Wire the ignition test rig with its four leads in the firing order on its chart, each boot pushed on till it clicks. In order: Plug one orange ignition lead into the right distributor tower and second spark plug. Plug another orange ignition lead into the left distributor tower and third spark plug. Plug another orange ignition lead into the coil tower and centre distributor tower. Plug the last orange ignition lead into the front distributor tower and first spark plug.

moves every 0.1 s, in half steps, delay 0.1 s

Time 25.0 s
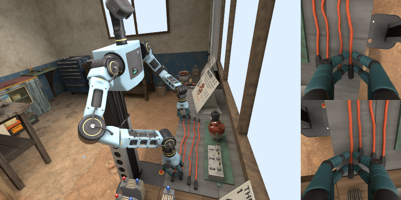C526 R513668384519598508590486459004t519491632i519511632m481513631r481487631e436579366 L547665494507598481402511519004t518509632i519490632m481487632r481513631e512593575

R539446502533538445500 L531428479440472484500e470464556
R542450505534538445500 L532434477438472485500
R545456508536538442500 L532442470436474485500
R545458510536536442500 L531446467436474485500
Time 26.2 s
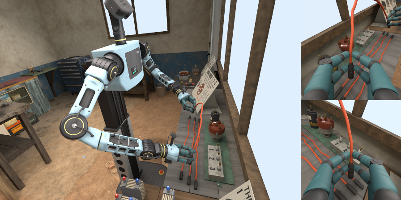C526 R536646387593533515523476406004t519491632i519511632m481513631r481487631e425585375 L560635472547535419412518457003t519509632i519490632m481487632r481513631e496596578

R592476537542524455500 L544464384441482494500
R602476536536518463500 L558466376448486496500
R609480532527514472500 L577472374461490498500
R611484525519508481500 L590476378474494498500
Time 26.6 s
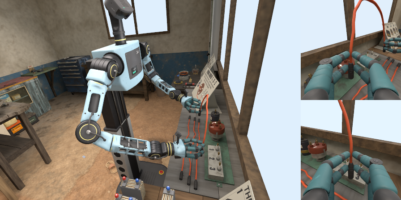C526 R550641392600507507507494400004t519491632i519511632m481513631r481487631e435597383 L567629455556507417417505445003t518509632i519490632m481487632r481513631e499606561

R600492518 L591484392485496501500
R586496512505502496500 L584492409
R563498507 L565496435
R542500505 L545500456
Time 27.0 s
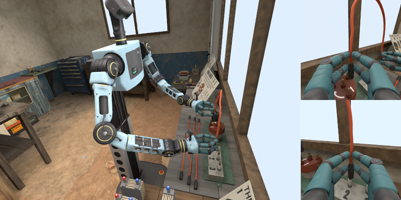C526 R565639394600500505505500400004t519491632i519511632m481513631r481487631e447601387 L581626438558499418418500442003t518509632i519490632m481487632r481513631e510607545

L526500477
L513502489
R505502503
hold
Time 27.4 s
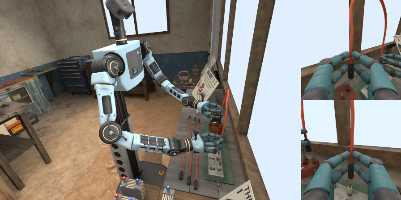C526 R568638394600500504504500400004t519491632i519511632m481513631r481487631e449601387 L584625434558500418418500442003t518509632i519490632m481487632r481513631e513606542

hold
hold
hold
hold
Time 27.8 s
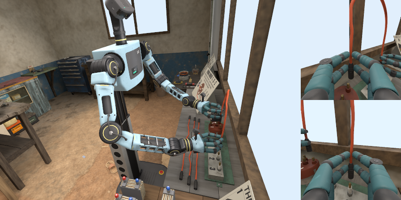C526 R569638394600500504504500400004t519491632i519511632m481513631r481487631e449601387 L585625434558500418418500442003t518509632i519490632m481487632r481513631e513606541

R501514504t500521488i500470482m500472484r500528484 L505516503499500498500t500478488i500530482m500529484r500471484
R501524504499500498500t500522488i500468481m500470483r500530483 L509528503499500496500t500477487i500532480m500530482r500470483
R502536506501500496500i500468480m500470482 L513542506m500531482r500469482
R502540506 L513548506499500496500
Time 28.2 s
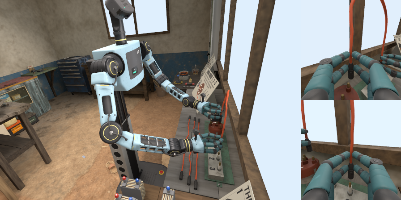C526 R568640394600500504504500400003t519491632i519511632m481513631r481487631e450602388 L585627434558499418418501442003t518509632i519490632m481488631r481513631e514605541

R502540506 L511544507
R501536504 L508538504
R501530504 L505532503
R501528502 L503530501
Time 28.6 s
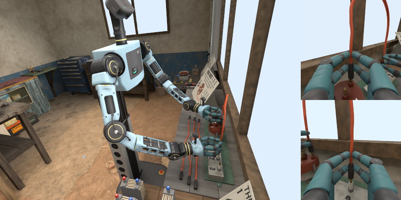C526 R569646395600498504504500400003t519491632i519511632m481513631r481487631e453602389 L586633434558497418418501442003t518509632i519490632m481488631r481513631e516604539

R503528501 L503530501
R503530501 L504532501
R504530501 L506532500
R504530501 L506532500
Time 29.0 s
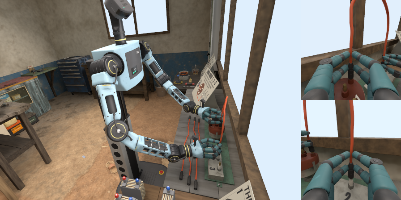C526 R568648395600497504504500400003t519491632i519511632m481513631r481487631e456603391 L586635434558496418418502442003t518509632i519490632m481487631r481513631e518604536

R504524501 L506526500
R506516500 L508518499
R504506499 L506508498
R501500497 L504502499
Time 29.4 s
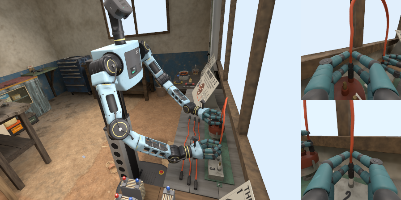C526 R568649395600497504504500400003t519491632i519511632m481513631r481488631e457603391 L586636434558496418418502442003t518509632i519490632m481487632r481513631e518604535

R502500499 L504502501
hold
hold
hold
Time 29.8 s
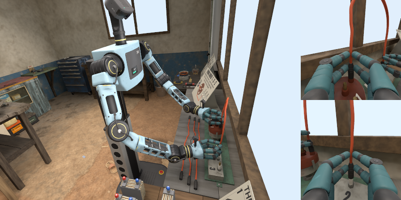C526 R569649395600498504504500400003t519491632i519511632m481513631r481487631e456603391 L586636434558498419419502442003t518509632i519490632m481487631r481513631e517604537

hold
hold
hold
hold
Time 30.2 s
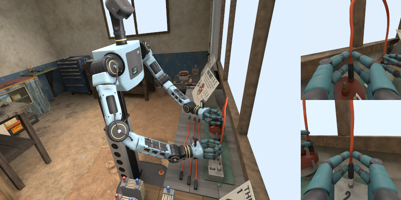C526 R569649395600498504504500400003t519491632i519511632m481513631r481487631e455603390 L586636434558498418418501442003t518509632i519490632m481487631r481513631e517604538

hold
Rt500517491i500474485m500475487r500524487 Lt500482490i500526485m500525486r500475487
Rt500504496i500490494m500490495r500510495 Lt500496496i500509494m500510495r500490495
Rt500492499i500505499m500503500r500496500 Lt500507498i500494498m500496499r500503499
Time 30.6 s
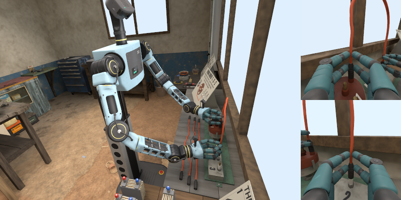C526 R569649395600498504504500400003t519491632i519511632m481513631r481487631e455603390 L586636434558498418418501442003t518510632i519490632m481487631r481513631e517604538

Rt500490500i500509500m500506500r500494500 Lt500510500i500490500m500494500r500506500
Rt500489500i500510500m500507500r500494500 Lt500510500i500489500m500493500r500506500
Rt500494500i500507500r500495500 Lt500506501i500493501r500505500
Rt500499500i500502500m500502500r500498500 Lt500501500i500498500m500498500r500502500
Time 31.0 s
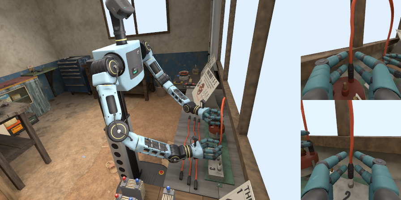C526 R568649395600498504504500400021t519481631i519518631m481518631r481482631e455603390 L586636434558498418418502442021t518519631i519482631m481481631r481518631e517604538

hold
Rr500501500 Lm500501500
hold
R501502502
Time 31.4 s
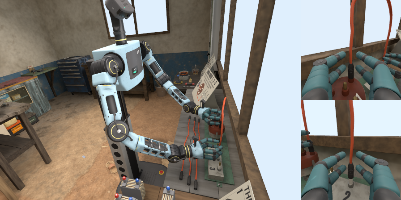C526 R568649395600498504504500400022t519481631i519519631m481520631r481480631e455603390 L586636435558498418418502442023t518519631i519481631m481480631r481520631e517604538

R496502501 L499504504
R488500502498500501500 L494502513500502500500
R477498501496498501500 L487500523504502499500
R461492502490494508500 L474498538511504501500
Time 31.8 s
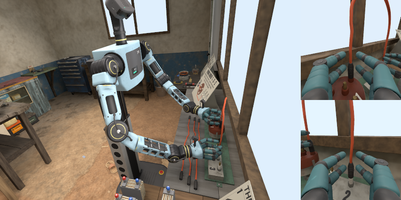C526 R567649395600498504504500400022t519481631i519519631m481520631r481481631e453603390 L585636435557498418418502442022t518519631i519481631m481481631r481520631e516605540

R446490503483490512500 L463496548521506499500
R435486500473484521500 L454498559534510501500
R429486502465480528500 L451498569545514502500
R431486502459474536500 L452504577554516503500
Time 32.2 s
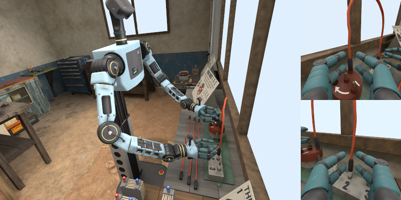C526 R559647394599507509510491401022t519481631i519519631m481520631r481481631e442598383 L579635442555508417416508446022t518519631i519481631m481481631r481520631e510605552

R435488502455470542500 L455510582560520503500
R442490502454468545500 L458516585563522505500
R444494502454466547500 L463522586563522507500
R448498500457466548500 L467526586564524509500
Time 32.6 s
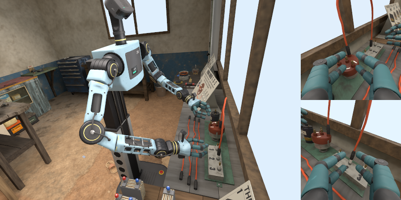C526 R548646394593532519529472408022t519481631i519519631m481520631r481481631e433589375 L571637455546536419411522459022t518519631i519481631m481481631r481520631e507601566

R451502497457466550500 L472528587563524511500e530458553
R454506496460466551500 L476530588563526513500
R456510493461466553500 L478534587564524515500
R455514492461466555500 L480536587564526515500
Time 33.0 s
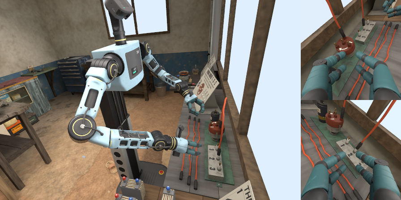C526 R539646394577559525553464423022t519481631i519519631m481519631r481481631e434577365 L565641468534563431406528480022t518519631i519481631m481481631r481520631e513593575

R456516489462468557500 L482540586562526516500
R459520490464468558500 L485540583562526516500
R462524493465468560500 L486544580561526518500
R467530494467468559500 L489546577563526517500
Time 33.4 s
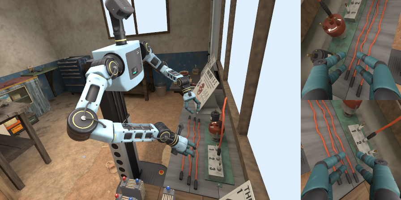C526 R531649392552583521575469441022t519481631i519519631m481519631r481481631e440572362 L562647482521585452403525502022t518519631i519481631m481481631r481520631e518588577

R470536493467470559500 L492550572561526520500
R477544493468472557500 L496554564559526519500
R480550492469474554500 L498558558554524518500
R485554494473478547500 L498560547547520514500
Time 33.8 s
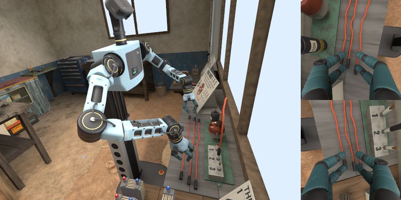C526 R525655390521597511590485459022t519481631i519519631m481519631r481481631e449578364 L560654493507598479403512521022t518519631i519481631m481481631r481520631e523588572

R488554496478484537500 L500560538537516511500
R493548498485490524500 L500552527525510506500
R496540501 L502542518514506504500
R498526501496498506500 L502528512
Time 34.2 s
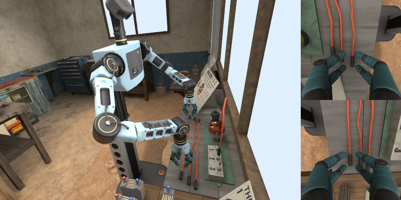C526 R523663389501600501595499468022t519481631i519519631m481519631r481481631e456583368 L559663499501600498405501531022t518519631i519481631m481481631r481520631e525590567

R501516502 L502518506
hold
L503506501
hold
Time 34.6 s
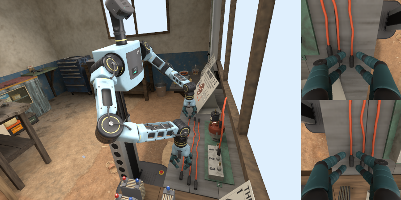C526 R522665389500600500595500469022t519481631i519519631m481519631r481481631e456584369 L559665500501600500405501531022t518519631i519481631m481481631r481520631e525591567

hold
R503516501500498500500 L501518502501500502500
R503532501 L501532502
R503548503500496500500 L499548503
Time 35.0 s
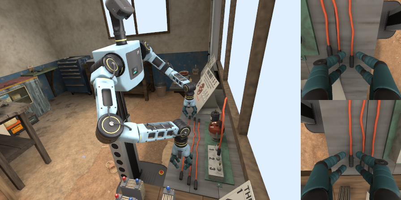C526 R522666389500600500595500469022t519481631i519519631m481519631r481481631e457584369 L559666500500600500405500531022t518519631i519481631m481481631r481520631e525591566

R503556503 L501554502
R503552503 L501552502
R503544501 L501544502500498500500
R503532501 L501532502
